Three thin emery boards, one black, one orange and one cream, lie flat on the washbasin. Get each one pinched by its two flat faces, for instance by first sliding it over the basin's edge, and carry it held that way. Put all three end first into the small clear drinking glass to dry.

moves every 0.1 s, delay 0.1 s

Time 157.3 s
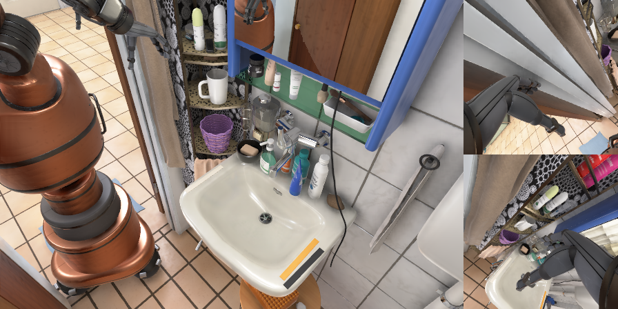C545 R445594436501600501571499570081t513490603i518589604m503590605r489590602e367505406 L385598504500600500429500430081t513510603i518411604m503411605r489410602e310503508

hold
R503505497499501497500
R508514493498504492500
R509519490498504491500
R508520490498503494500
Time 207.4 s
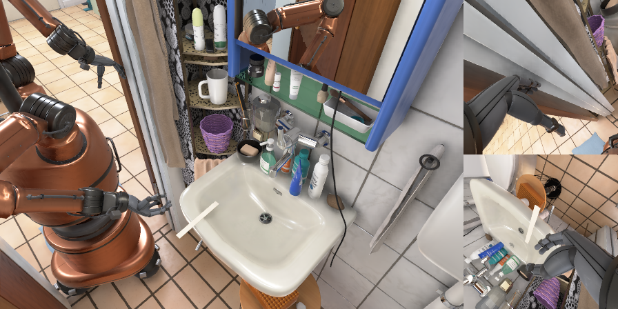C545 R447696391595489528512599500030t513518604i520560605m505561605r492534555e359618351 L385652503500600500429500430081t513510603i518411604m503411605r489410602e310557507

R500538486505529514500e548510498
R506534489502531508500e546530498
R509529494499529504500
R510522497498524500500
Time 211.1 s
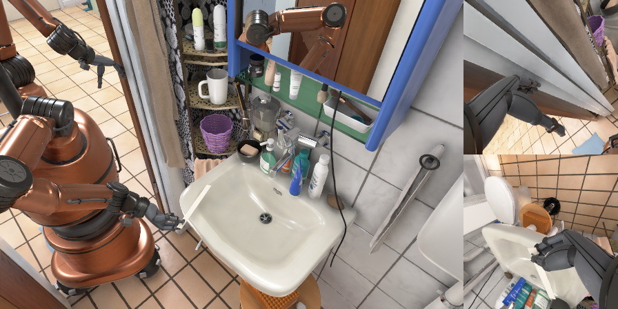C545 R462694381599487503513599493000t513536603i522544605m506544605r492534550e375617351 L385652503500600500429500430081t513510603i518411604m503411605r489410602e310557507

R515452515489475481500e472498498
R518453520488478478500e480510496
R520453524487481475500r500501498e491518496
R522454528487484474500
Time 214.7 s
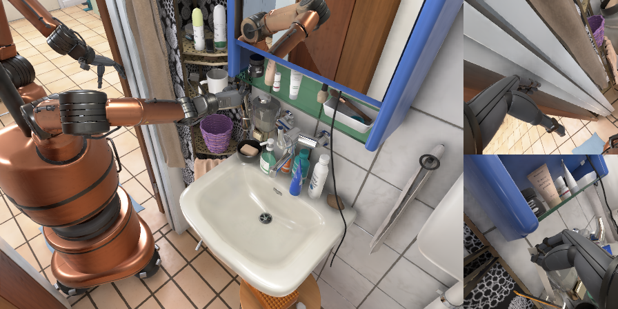C545 R508633467543512590590488458000t513536603i520544605m506544605r492536546e420597387 L385652503500600500429500430081t513510603i518411604m503411605r489410602e310558507

R504509520483501504500
R506510520484501504500
R505510518486500504500e507492521
R504509515488500503500e506498514
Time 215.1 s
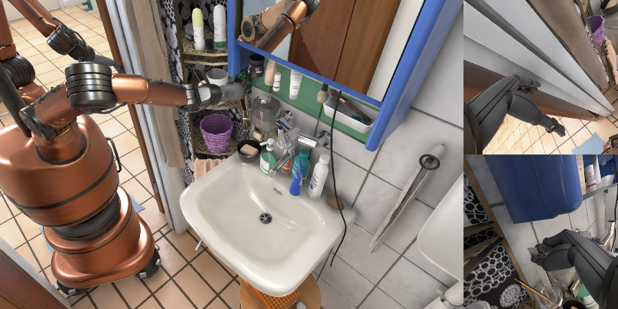C545 R510638476542534584591484461000t513536603i520544605m506544605r492536546e423591397 L385652504500600500429500430081t513510603i518411604m503411605r489410602e310557507

R503507511491500502500e505500510
R502505508494500502500e504500507
hold
hold
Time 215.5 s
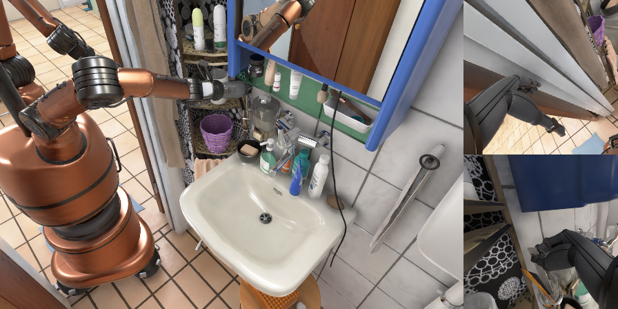C545 R511640479541543580591482463000t513536603i520544605m506544605r492536546e424591400 L385652504500600500429500430081t513510603i518411604m503411605r489410602e310557507

hold
hold
hold
R500500501t503523489i496487494m498487493
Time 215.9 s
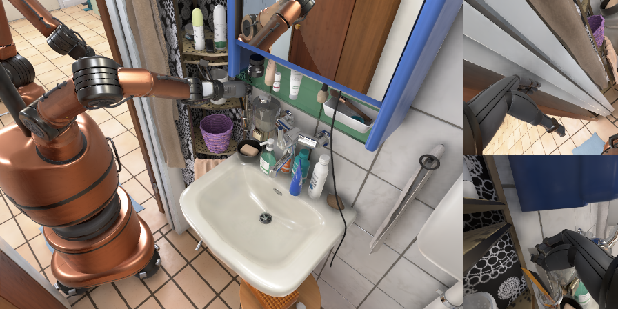C545 R511640479541543580591482463000t513536603i520544605m506544605r492536546e424591400 L385652503499600500429499430081t513510603i518411604m503411605r489410602e310557507

R500501500t501508497i499496498m499495498e501504498
R500502500t500499500i501501500m500501500e502506495
Rt500497500i502503500m500504500e501505495
R499496498t500496500i501505500m500505500
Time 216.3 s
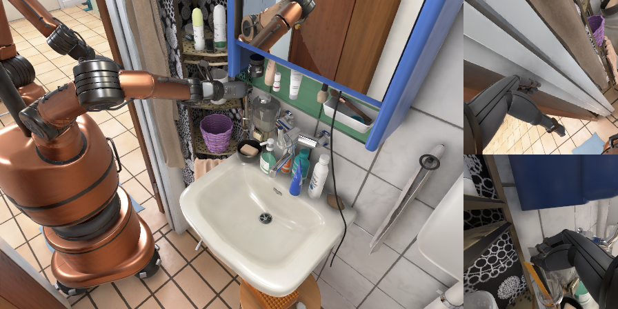C545 R511641479541543580591482462000t513533604i520546605m506546605r492536546e425592399 L385652503500600500429500430081t513510603i518411604m503411605r489410602e310557507

R497491495503500499500t500483500i500516500m500514499r500499504
R495488487510500497500t500472500i500523500m500526500r500499505
R494489478517500496500t500465501i500532501m500532501r500500505
R493490473521499495500t500472499i499528499m500531500r500499505
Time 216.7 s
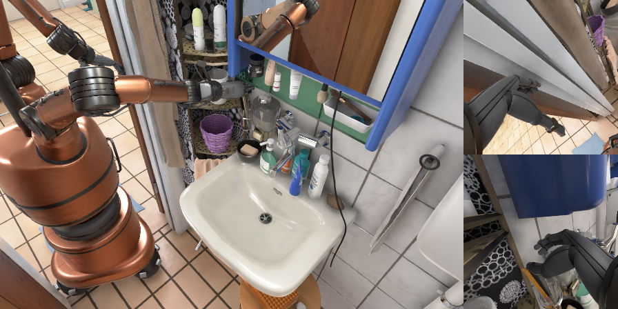C545 R509636474543531585590485460049t513508605i521569606m506570606r492535551e422596391 L385652504500600500429499430081t513510603i518411604m503411605r489410602e310558507

R493490472522499494500t500482498r500499504
R491492470520499495500i499509498
R489495466515499497500m499503500
R485497461508499498500r500500501
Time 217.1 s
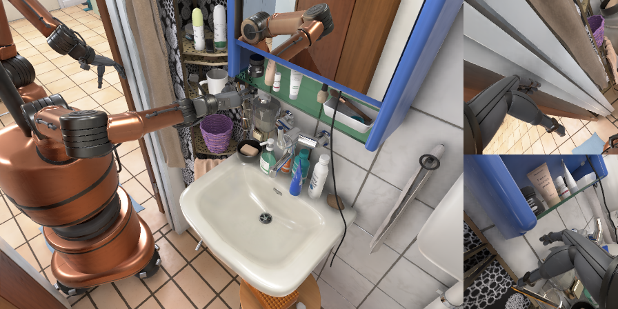C545 R506632461543504590590491458081t513491604i520589604m506589605r492534555e417612374 L385652503499600500429499430081t513510603i518411604m503411605r489410602e310558507

R481499458503500499500
R482500462501500500500
R486500470
R490500478
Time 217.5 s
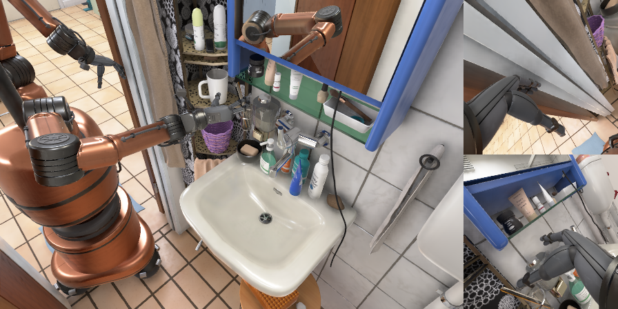C545 R499632444543501590590491457081t513490603i520589604m505589606r492534555e404615362 L385652503500600500429499430081t513510603i518411604m503411605r489410602e310558507

R493500485
R496500493
R499500498
hold
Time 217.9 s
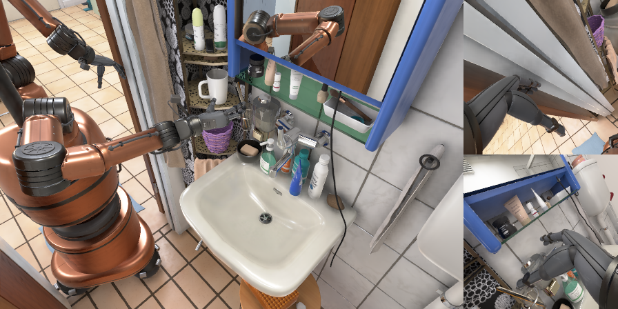C545 R497632440543501590590491458081t513490603i520589604m505589606r492534555e400617359 L385652503499600500429499430081t513510603i518411604m503411605r489410602e310558507

hold
hold
hold
hold
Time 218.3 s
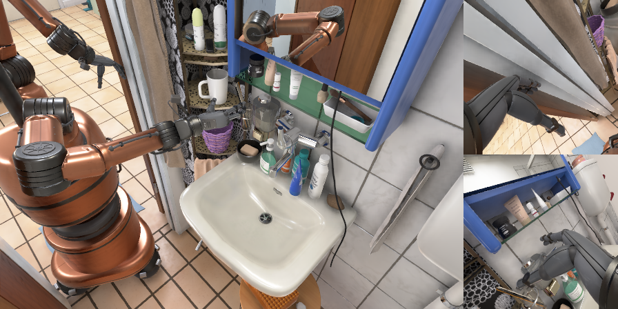C545 R497632440543501590590491458081t513490603i520589604m505589606r492534555e400617359 L385652503499600500429499430081t513510603i518411604m503411605r489410602e310558507

hold
hold
hold
hold
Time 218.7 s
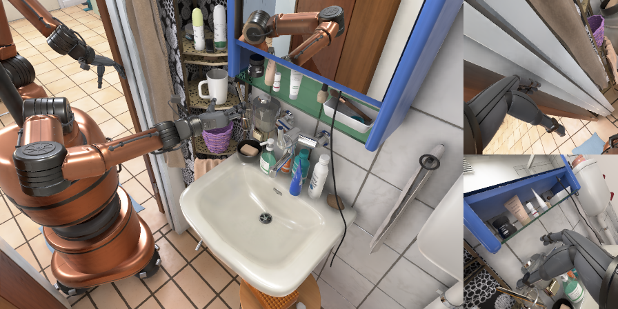C545 R497632440543501590590491458081t513490603i520589604m505589606r492534555e400617359 L385652503499600500429499430081t513510603i518411604m503411605r489410602e310558507

done
